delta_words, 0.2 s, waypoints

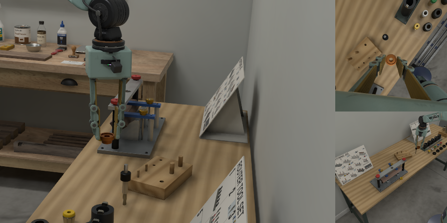R -144 508 1380, 1 100 -1, -96 1 -27, 43. Camera 1558, 2 30 95, 100 -6 0

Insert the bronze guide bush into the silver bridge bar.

R right 3 up 26 away 56 tipleft 1 close 10
